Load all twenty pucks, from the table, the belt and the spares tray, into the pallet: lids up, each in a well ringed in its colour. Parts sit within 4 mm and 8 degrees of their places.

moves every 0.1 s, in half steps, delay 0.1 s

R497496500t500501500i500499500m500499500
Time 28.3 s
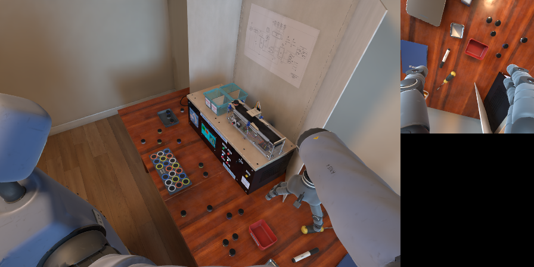C545 R583686344500600500428500569152t500408677i515590678m485590678e544551251

Rt500509500i500491500m500491500
Rt500512500i500488500m500488500e512516492
Rt500511499i500489499m500489499
R497496500t500508499i500490499m500490499
Rt500506500i500489500m500489500
Rt500506500i500488500m500488500
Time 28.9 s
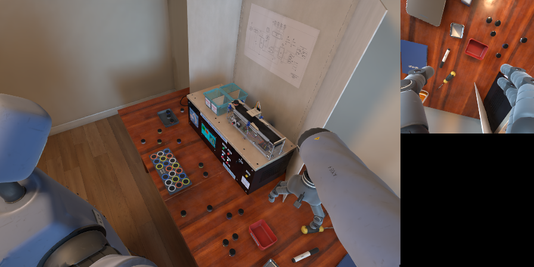C545 R584686343499600500428500569130t500422676i515575678m485575678e545553250

Rt500506500i500488500m500488500
Rt500507500i500488500m500488500
Rt500508500i500488500m500488500
Rt500509500i500488500m500488500
Rt500509500i500488500m500488500
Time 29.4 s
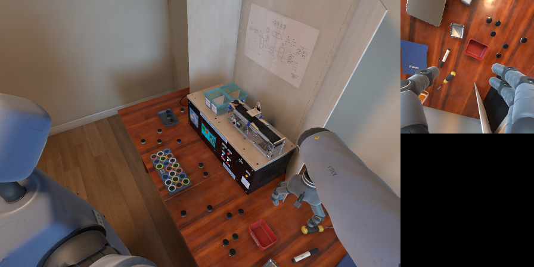C545 R584686343499600500428500569102t500433677i515557678m485557678e545552250

Rt500509500i500488500m500488500
Rt500510500i500488500m500488500
Rt500510500i500488500m500488500
Rt500510500i500488500m500488500
Rt500512500i500488500m500488500
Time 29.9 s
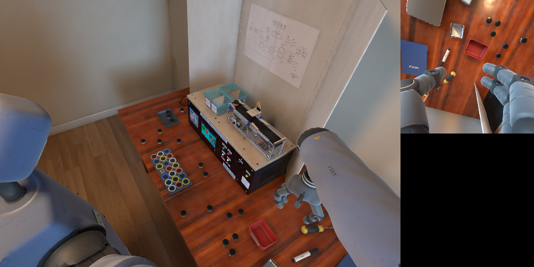C545 R584686343499600500428500569069t500447677i515539678m485539678e545553250

Rt500512500i500495500m500495500
Rt500512500i500495500m500495500
Rt500512500
Rt500501500i500498500m500498500
Rt500507498i500492498m500492498
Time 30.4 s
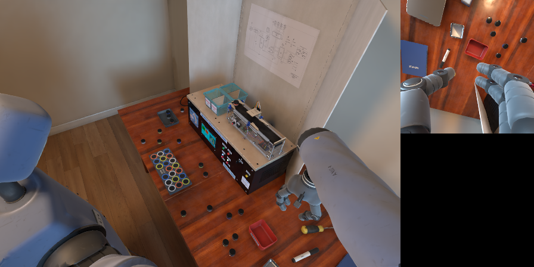C545 R584686343499600500428500569040t500465677i515527678m485527678e545553250

Rt500505500i500499500m500499500
Rt500508498i500496499m500496499
Rt500516495i500490497m500490497
Rt500502500i500499500m500499500
Rt500496502i500505501m500505501
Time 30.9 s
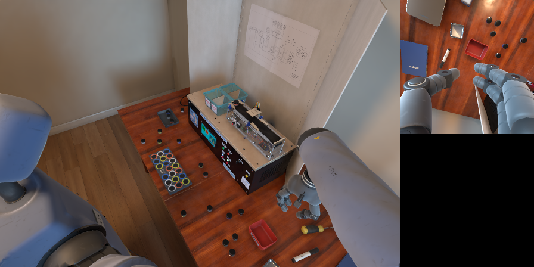C545 R584686343499600500428500569022t500476674i515521677m485521677e545553250

Ri500508502m500508502
hold
hold
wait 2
R494494500
R493494501
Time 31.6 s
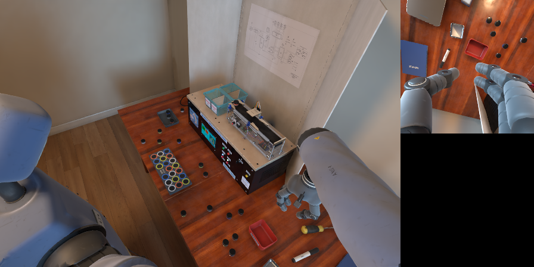C545 R584686343499600500428500569031t500472676i515526678m485526678e545553250

hold
hold
hold
R497494500
R497488500e507502496
R497480500e509492498
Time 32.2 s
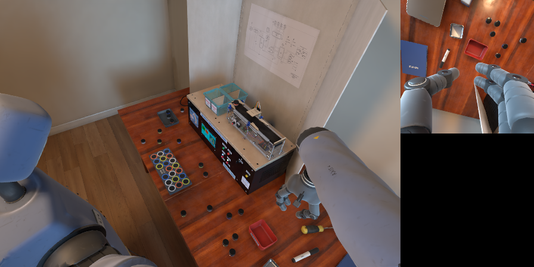C545 R583686344499600500428500569031t500472676i515526678m485526678e545552250

R497470500e507478499
R496462501e506468500
R496452501e503462500
R497444500e500458500
R497444500e500458500
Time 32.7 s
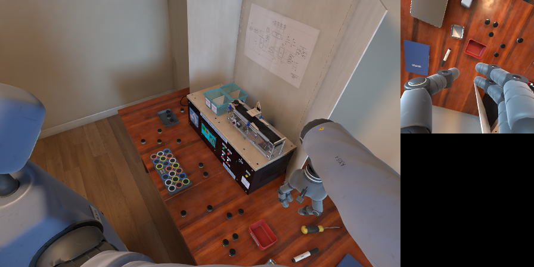C545 R583678344499600500428500569031t500472676i515526678m485526678e545545249

R497452500e503462500
R497456500e506464500
R497456500e506462500
R496454501e506462500
R496452501e504462502
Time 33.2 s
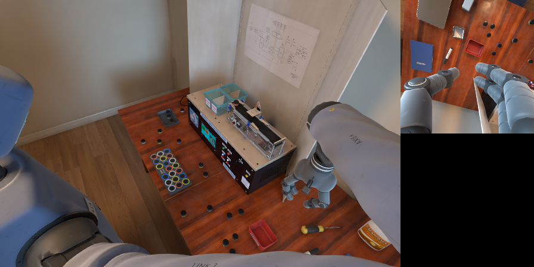C545 R583665343499600500428500569031t500472676i515526678m485526678e544533249

R496454501e504462502
R497458500e506464500
R497456500e506464500
R497456500e506462500
R496452501e504460502
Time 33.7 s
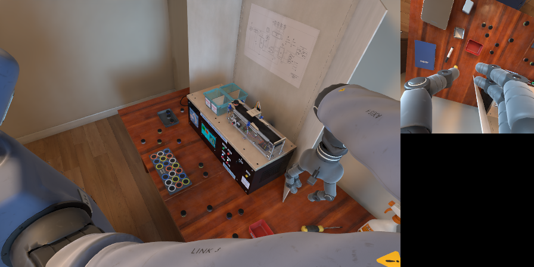C545 R583654344499600500428500569031t500472676i515526678m485526678e545522249

R494452500e503460500
R496454498e504464499
R497456500e506464500
R497454500e504462502
R496454501e504462502
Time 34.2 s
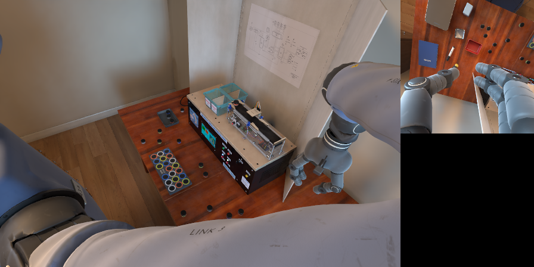C545 R583643343499600500428500569031t500472676i515526678m485526678e544511249

R496456501e506464500
R496456501e506464500
R497454500e504462502
R497454500e504462502
R497456500e506464500
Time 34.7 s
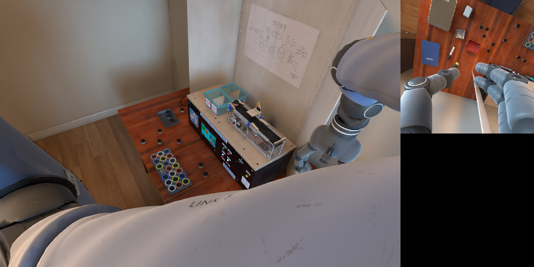C545 R583631344499600500428500569031t500472676i515526678m485526678e544500249

R494458500e506464500
R494462500e507466502
R496468501e510470502
R497478500e510482502
R497488500
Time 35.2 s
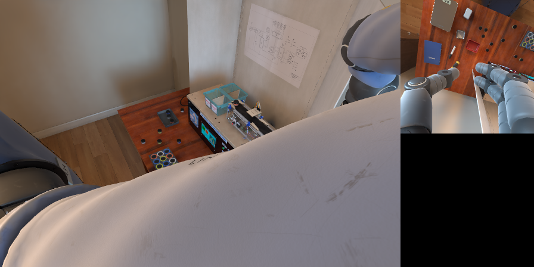C545 R583622344499600500428500569031t500472676i515526678m485526678e545489249

hold
hold
hold
hold
hold
B501503500
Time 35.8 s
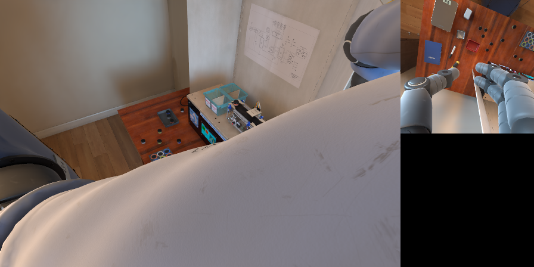C545 R583621344499600500428500569031t500472676i515526678m485526678e545488249

B502508499
R494496502 B504515497
B507522496
B509529496
B511535495
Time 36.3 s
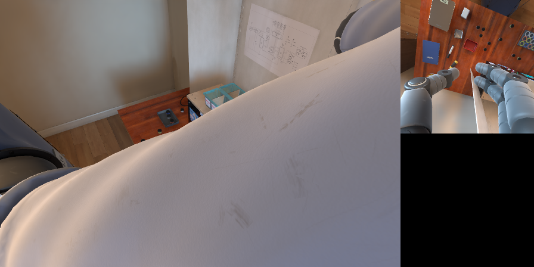C545 R580621348499600500429500570031t500472676i515526678m485526678e542488254

B513541494
B515547493
B516553492
B517557491
B519561491
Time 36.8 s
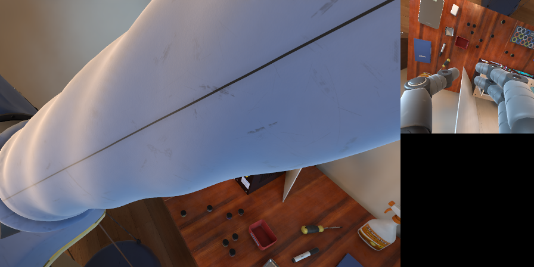C545 R569621366499600500430500572031t500472676i515526678m485526678e529488271

B521566491
B521567490
B521569490
B522571490
B522572489
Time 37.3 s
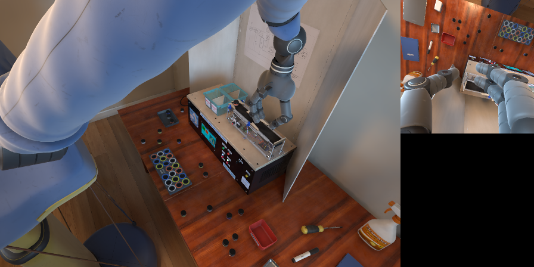C545 R554621392499600500433500574031t500472676i515526678m485526678e511488298

B523572489
B522571490
B522570490
B521567490
B520564490
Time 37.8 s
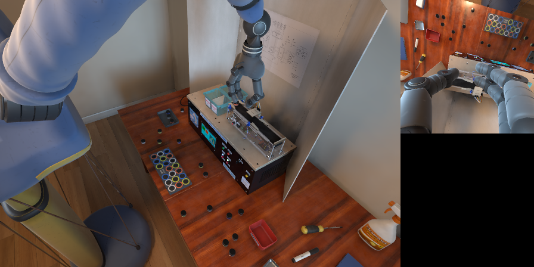C545 R538621420499600500436500577031t500472676i515526678m485526678e492488327

B519560491
B518556492
B516551492
B514547493
B512541494
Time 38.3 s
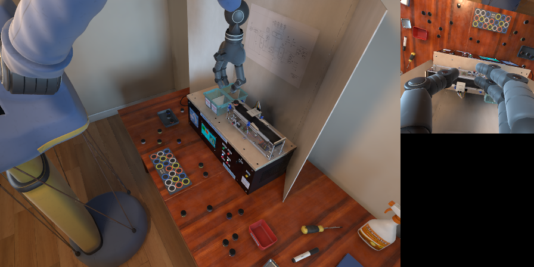C545 R527621442499600500438500579031t500472676i515526678m485526678e478488352

B510535495
B509528496
B507521497
B504514498
B502507499
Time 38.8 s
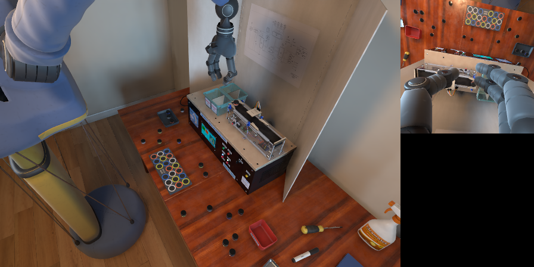C545 R522621454499600500439500580031t500472676i515526678m485526678e470488366

hold
hold
hold
hold
hold
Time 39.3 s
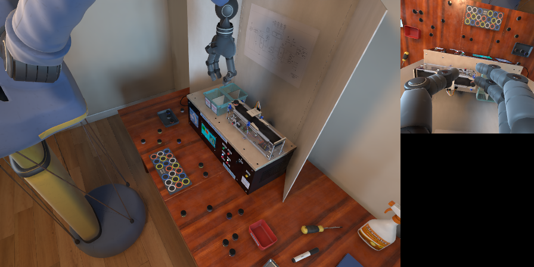C545 R521621455499600500440500580031t500472676i515526678m485526678e469488368

E488504
E461514
E428526
E402535
E392538
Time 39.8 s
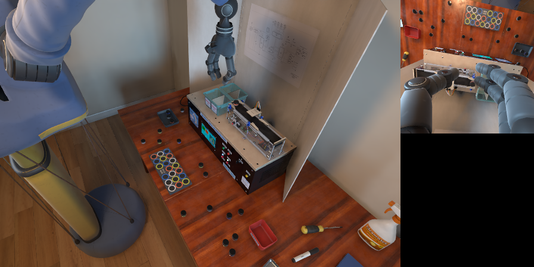C545 R521621455499600500440500580031t500472676i515526678m485526678e469488368

E404534
E434524
hold
hold
hold
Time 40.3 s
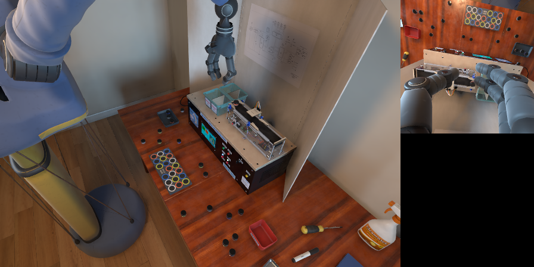C545 R521621455499600500440500580031t500472676i515526678m485526678e469488368

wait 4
R496496499
R496496498
R499498494
R499498490
R502498486502502500500
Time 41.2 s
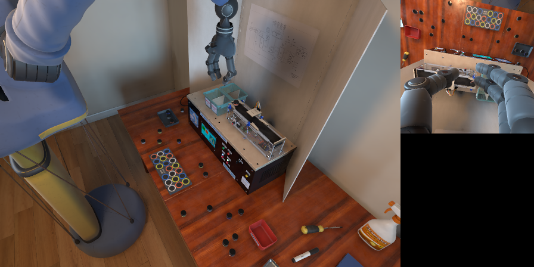C545 R521621454499600500440500580031t500472676i515526678m485526678e469488367

R502496484
R504496480502502498500
R505498478502502498500
R503500474504502499500e496512471
R504500470504502499500e494510471
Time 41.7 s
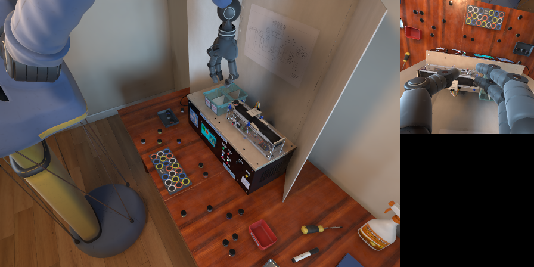C545 R523621450499600502441498581031t500472676i515526678m485526678e468490362

R506500467504502499500
R506502465504504501500
R505504462504504501500
R505504460504502501500e491520461
R503508458504502501500e489520458
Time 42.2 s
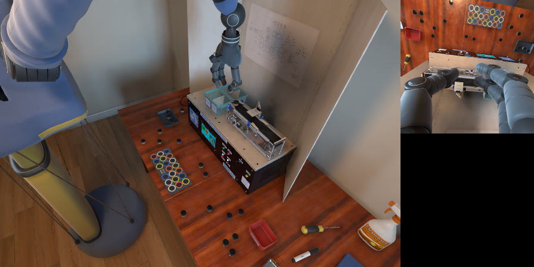C545 R526622441500600506443495582031t500472676i515526678m485526678e465493352

R503510458506502499500e490524454
R501512458506502499500
R502514456506504501500
R502520456506504501500
R499524458506502501500
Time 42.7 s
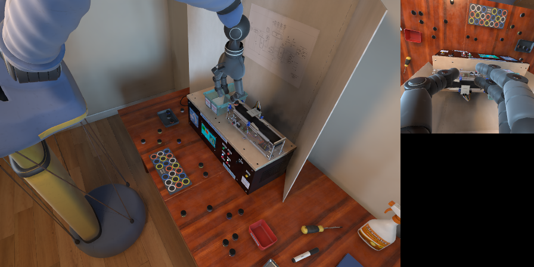C545 R527626429499599512445490583031t500472676i515526678m485526678e461500339

R495526459508502501500
R493528463508502501500e488546448
R492532465508500501500e490546452
R492534469510500501500
R490540470510500503500
